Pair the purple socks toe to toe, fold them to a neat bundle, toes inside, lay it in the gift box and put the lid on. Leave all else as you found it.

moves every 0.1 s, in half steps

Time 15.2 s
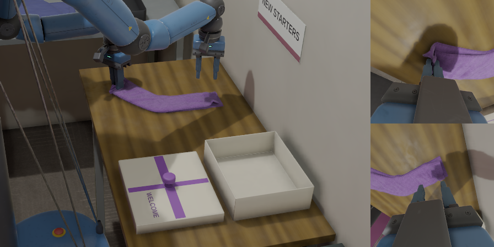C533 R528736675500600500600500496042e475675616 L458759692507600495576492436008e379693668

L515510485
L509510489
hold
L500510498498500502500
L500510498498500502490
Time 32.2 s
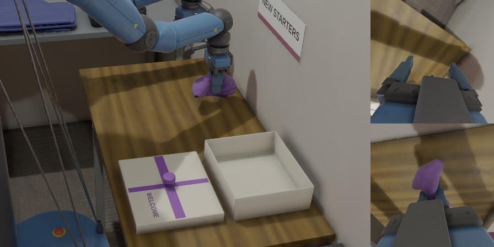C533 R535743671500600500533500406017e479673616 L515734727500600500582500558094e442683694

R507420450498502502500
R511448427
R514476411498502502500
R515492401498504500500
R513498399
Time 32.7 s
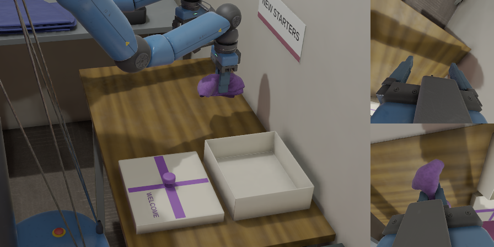C533 R539733649500600499531499405017e475681604 L515734727500600500582500558094e442683694

R511500400500502500500
R512500403
R512500403498502500500
R512500403498504500500
R514500405
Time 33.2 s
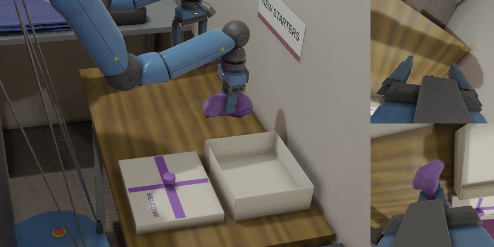C533 R543733621500600500529500404017e471687590 L515734727500600500582500558094e442683694

R514500403
R512500403500502500500
R512500403500504500500
R512498405
R512498409498502500500
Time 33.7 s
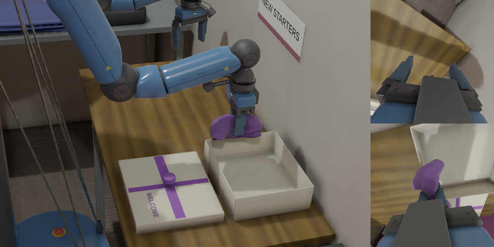C533 R546733597500600500527500404017e469689581 L515734727500600500582500558094e442683694

R511500423498502500500
R508500442
R504500468
hold
hold
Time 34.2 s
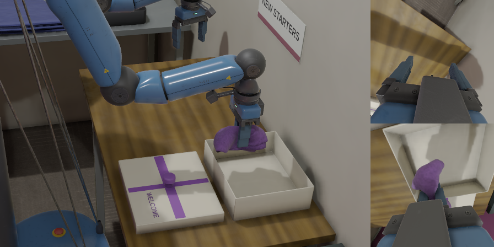C533 R548734584500600499526499404017e470689577 L515734727500600500582500558094e442683694

hold
hold
hold
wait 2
R515502487
R534504474
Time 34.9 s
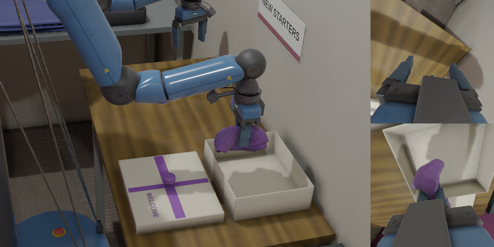C533 R549734583500600499526499404017e471689577 L515734727500600500582500558094e442683694

R551512461
R557524454502502498500
R540544467
R519562485
R504570494
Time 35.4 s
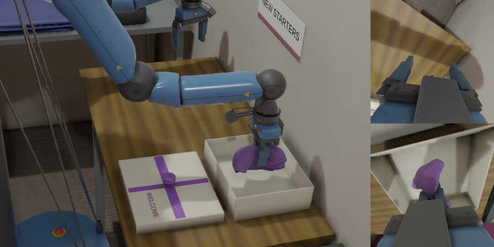C533 R560742575500600501526501403017e481684574 L515734726500600500582500558094e442683694

R498566500
R498552502
R500534500500500500540
R500516500500500500540
R500504500500500500540
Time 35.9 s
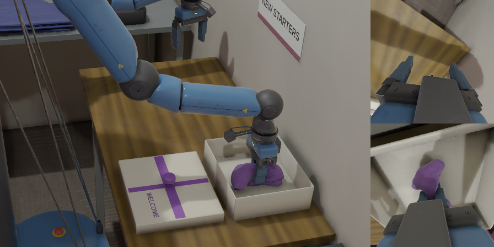C533 R560756574500600500526500403025e482683574 L515734727500600500582500558094e442683694

R498500500500500500540
R500500500500500500540
R500500500500500500540
hold
hold
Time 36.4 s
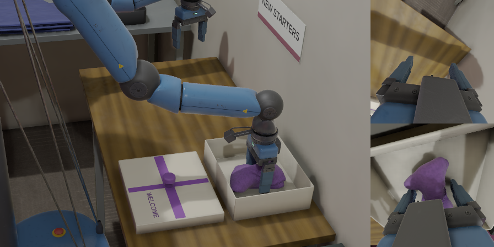C533 R560756574500600500526500403094e482683574 L515734727500600500582500558094e442683694

R498496500
R498482500
R500466500500500500460
R500452500500500500460
R500448500500500500460
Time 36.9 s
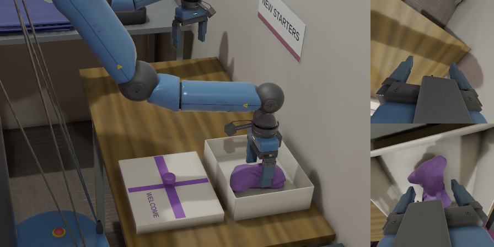C533 R560749574500600500526500403094e481684574 L515734727500600500582500558094e442683694

R500458500
R498472500
R498492500
R500512500
R500532500
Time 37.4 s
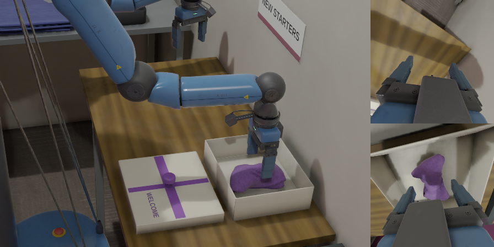C533 R560744574500600500526500403087e480684574 L515734727500600500582500558094e442683694

R500544500500500500475
R500540500
R500526500
R500512500
hold
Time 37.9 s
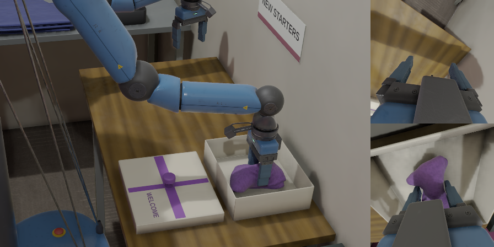C533 R560753574500600500526500403062e481684574 L515734727500600500582500558094e442683694

hold
R500478500500500500504
R498458500500500500468
R494450500
R488454501
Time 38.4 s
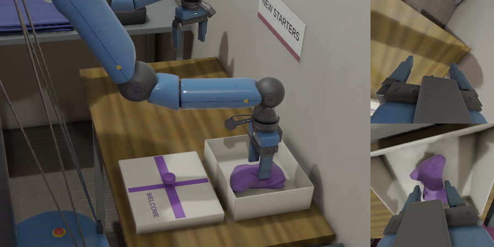C533 R560746574500600500526500403065e480684574 L515734727500600500582500558094e442683694

R490472501
R496490500
hold
R502500500500500500482
hold
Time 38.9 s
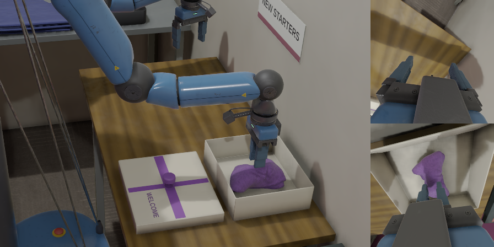C533 R559742575500600500526500403016e479685574 L515734727500600500582500558094e442683694

hold
hold
R500502500
R500518498
R500536498
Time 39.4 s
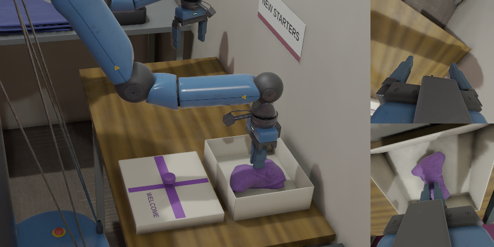C533 R559744575500600500526500403012e479685574 L515734727500600500582500558094e442683694

R500544500
R500542500
R498534500
R498524500
R498514500
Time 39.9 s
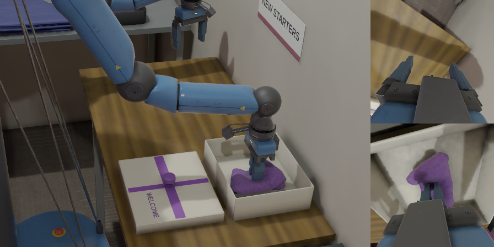C533 R559754574500600500526500403012e480684574 L515734727500600500582500558094e442683694

R498508500500500500540
R498506500500500500540
R498504500500500500540
R498504500500500502540
R498504500500500502540
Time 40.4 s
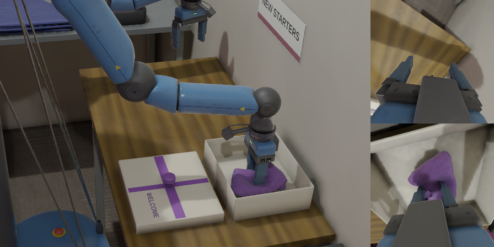C533 R559754575500600500526500403050e480684574 L515734727500600500582500558094e442683694

R498502500500500500529
hold
hold
hold
hold
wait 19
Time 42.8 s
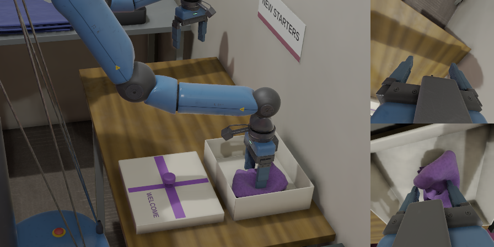C533 R559755575500600500526500403072e480684574 L515734727500600500582500558094e442683694

R497500514
R492500530
R490500537
R490496535
R492476526
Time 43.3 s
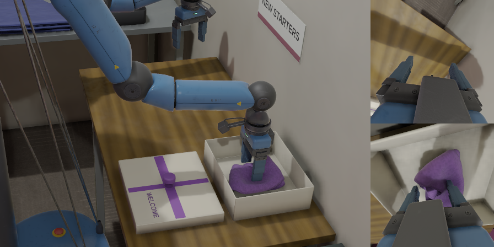C533 R557754582500600500526500403072e478685576 L515734727500600500582500558094e442683694

R493454516
R494434506
R490424497
R490432493
R490448493
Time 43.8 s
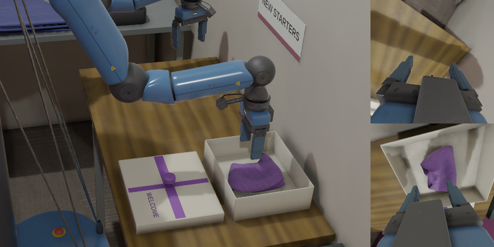C533 R554736583500600500526500403072e475687577 L515734727500600500582500558094e442683694

R494470496
hold
hold
hold
hold
R482498493500488500500
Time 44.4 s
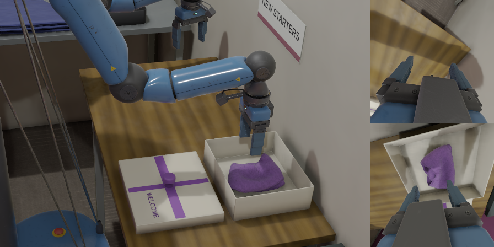C533 R554734582500600500526500403072e475687577 L515734727500600500582500558094e442683694

R463498486500474500497
R453500479500468500500
R451500479500468500500
R449500479500466500500
R449500479500466500500
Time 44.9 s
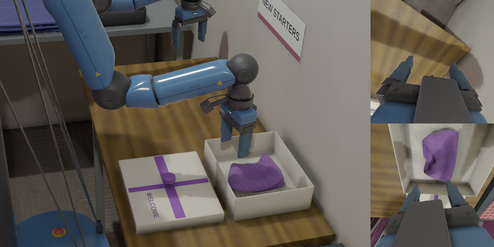C533 R542734577500600500553500415069e464691574 L515734727500600500582500558094e442683694

R451500479498466500500
R451500479498466502497
R451500479500466502500
R451500479500466500500
R449500479500466500500
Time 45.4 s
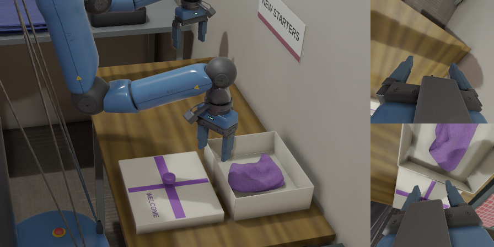C533 R528734571500600500577500437066e451695573 L515734727500600500582500558094e442683694

R449500477500466500500
R451500479500466500500
R451500479500466500497
R451500479500466502500
R451500479498468502495
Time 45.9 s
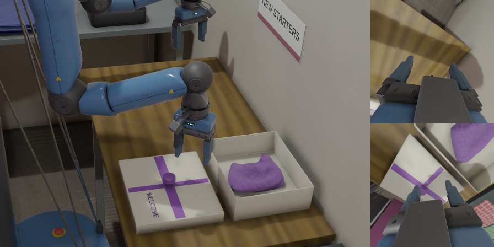C533 R515734565500600500594500465063e438696573 L515734727500600500582500558094e442683694

R451500479498466500500
R451500479500466500500
R453500479500468500500
R459500481500472500500
R477500490500484500500
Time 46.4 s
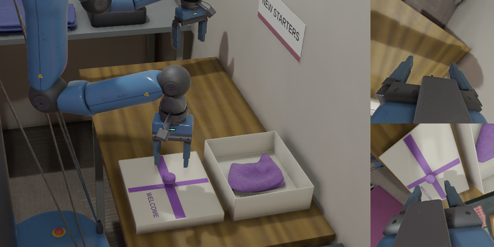C533 R503734560500600500600500493061e426695576 L515734727500600500582500558094e442683694

hold
R500500500
hold
R500504500500500502497
R502522504
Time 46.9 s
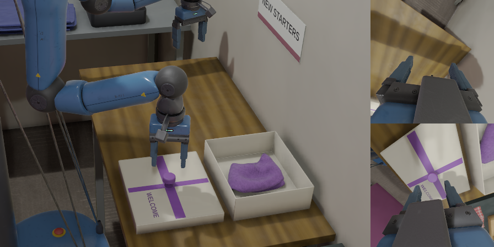C533 R501734559500600500600500497061e426695576 L515734727500600500582500558094e442683694

R504544506
R504562506
R502568506
R500554504
R500536500
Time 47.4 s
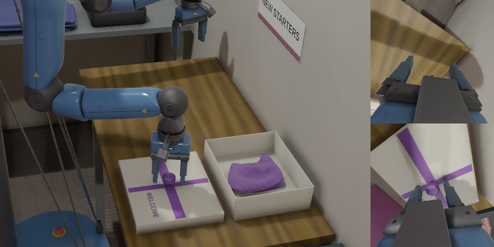C533 R502748561499600500600501497058e424695576 L515734727500600500582500558094e442683694

R500516500
R500504500
hold
R500498500500500500460
R500498500500500500460
R500500500500500500460
hold
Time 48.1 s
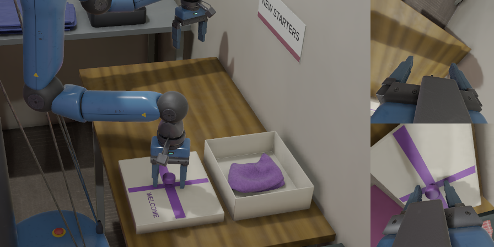C533 R502752561500600500600500497058e424695576 L515734727500600500582500558094e442683694

hold
R500498500500500500460
R500498500500500500490
R500498500500500500490
R500498500500500500490
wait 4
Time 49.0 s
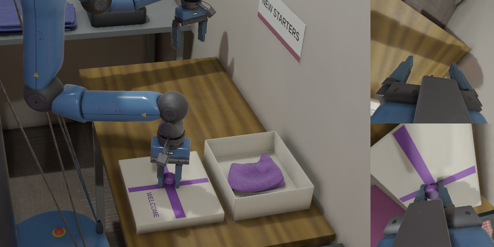C533 R502752561499600500600501497032e424695576 L515734727500600500582500558094e442683694

R500484500
R500464500
R502442500500500498500
R506426500500500496500
R512422503499500492500
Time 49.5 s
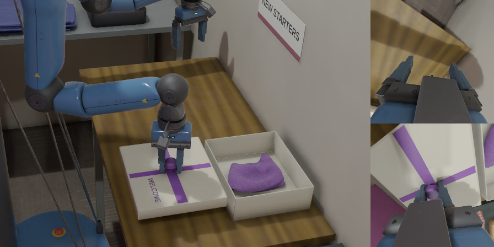C533 R503737561502600500600498497032e425695576 L515734727500600500582500558094e442683694

R518428505499500490500
R518446505498498494500
R516466503500496496500
R510484501500498498500
R504496500
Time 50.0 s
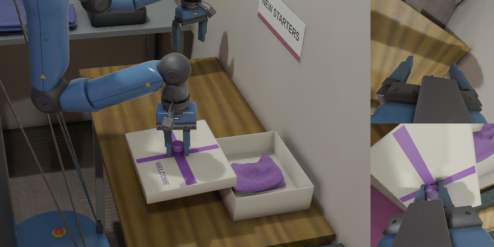C533 R507727562507600499600493499032e428696575 L515734727500600500582500558094e442683694

hold
hold
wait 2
R522498505
R547498513
R571498519
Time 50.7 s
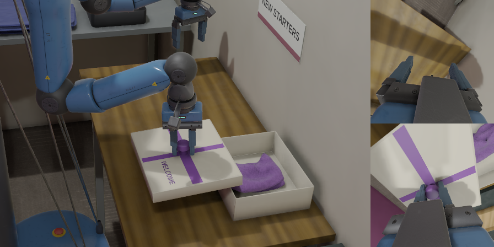C533 R512727563507600499600493499032e433696574 L515733727500600500582500558094e442683694

R587500524498500500500
R596498526
R596498526
R594496526500498498500
R592496526
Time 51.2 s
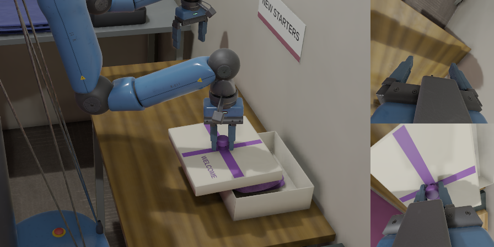C533 R537727570506600498600494499032e457693573 L515734727500600500582500558094e442683694

R589498524498500498500
R581500521
R555508516
R528516508
R510522501
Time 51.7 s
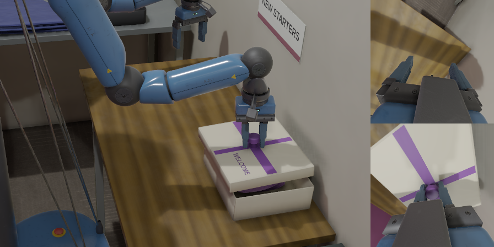C533 R555729575507600497600493499032e473688575 L515734727500600500582500558094e442683694

R504520496
R509512493
R515504491
R515502491500500502500
R513504493502500504500
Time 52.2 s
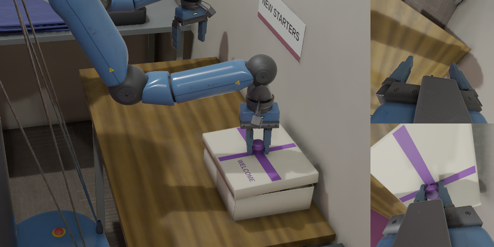C533 R558733574507600497600493499032e476687574 L515734727500600500582500558094e442683694

R510510495503500508500
R506512496505500510500
R500508498503500508500
hold
hold
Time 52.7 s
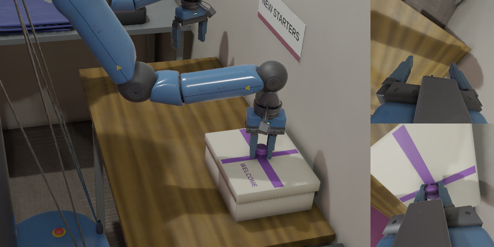C533 R560735573500600500600500499032e480684573 L515734727500600500582500558094e442683694

R500498500
R500500500
R498504500
R498508502
R498508502
R496508502
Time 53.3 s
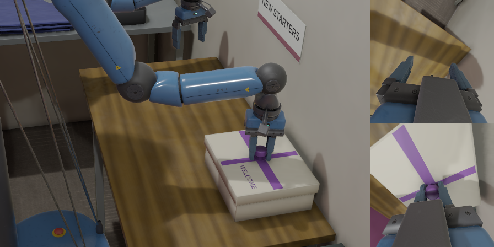C533 R560737573500600500600500499032e480684573 L515734727500600500582500558094e442683694

R498510502
R498510500
R500510500
R498510500
R500508500
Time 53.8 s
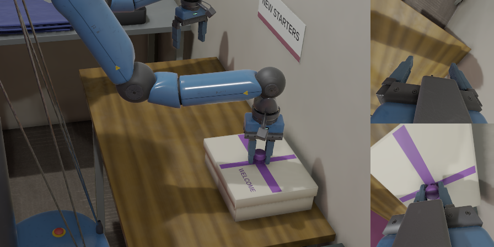C533 R559740573500600500600500499032e480684573 L515734727500600500582500558094e442683694

R500510500
R500512500
hold
R502500500
hold
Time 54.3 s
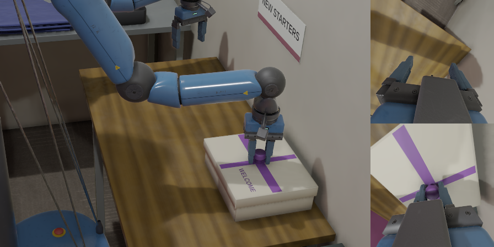C533 R560740573500600500600500499032e480684573 L515734727500600500582500558094e442683694

hold
hold
R498500500
hold
R500500500500500500524
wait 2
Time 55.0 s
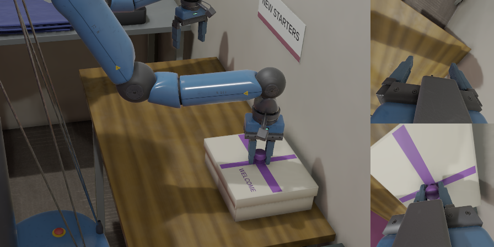C533 R560740573500600500600500499032e480684573 L515734727500600500582500558094e442683694

hold
hold
R498500498
R498498498
R500482500
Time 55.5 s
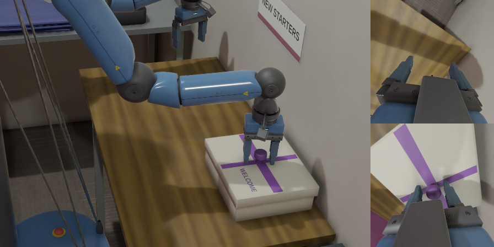C533 R559740573500600500600500499056e480684573 L515734727500600500582500558094e442683694

R502460500500500500509
R510438503
R522422505500500500528
R537420510
R547428513500500500536
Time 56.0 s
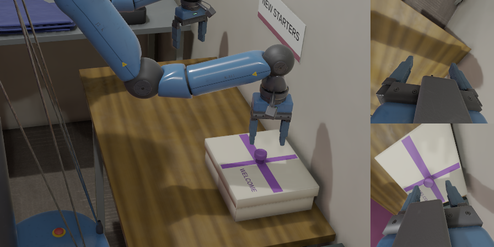C533 R563725574500600500600500499066e486681574 L515734727500600500582500558094e442683694

R543444513
R532460508
R518478503
hold
hold
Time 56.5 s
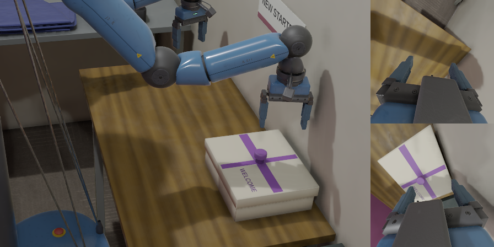C533 R572714576500600500600500499094e494674575 L515734727500600500582500558094e442683694

hold
hold
hold
R498500502
hold
R498500500
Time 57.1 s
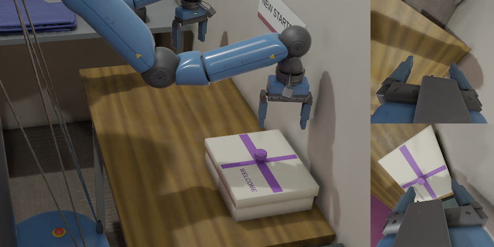C533 R571714577500600500600500499094e494675575 L515734727500600500582500558094e442683694

hold
hold
hold
hold
hold
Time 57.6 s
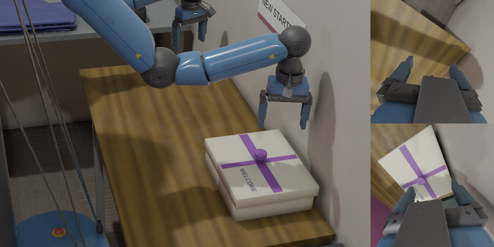C533 R571714576500600500600500499094e494675575 L515734727500600500582500558094e442683694

hold
hold
hold
hold
hold
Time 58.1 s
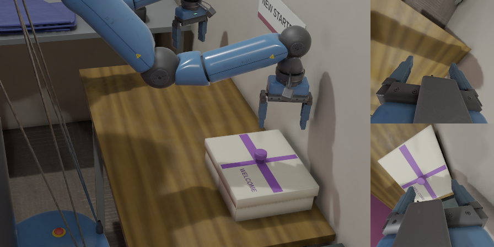C533 R571714576500600500600500499094e494675575 L515734727500600500582500558094e442683694

done
